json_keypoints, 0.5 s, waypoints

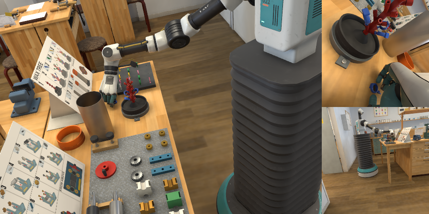R 511 -515 849, 17 -12 -98, 58 82 0, 17, tips 17 24 107, 17 70 108, 6 44 74, -10 40 66, -21 39 60. Base. Camera 801 637 1657, -33 -72 -60, -84 52 -16
{"arm": {"points": [491.2, -500.1, 966.0, 500.6, -529.9, 848.6, 522.1, -499.6, 848.5], "thumb": [17.2, 24.4, 106.5], "index": [17.0, 69.5, 107.9], "middle": [6.2, 43.6, 74.4], "ring": [-9.8, 40.0, 66.1], "little": [-21.4, 39.3, 59.5]}, "base": [0.0, 0.0, 0.000]}

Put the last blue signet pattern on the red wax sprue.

{"arm": {"points": [491.0, -500.3, 963.2, 502.4, -527.5, 845.9, 519.9, -502.7, 845.8], "thumb": [17.2, 29.4, 106.5], "index": [17.0, 64.6, 108.4], "middle": [6.1, 43.6, 74.7], "ring": [-9.8, 40.1, 65.5], "little": [-21.3, 39.2, 60.2]}, "base": [0.0, 0.0, 0.001]}
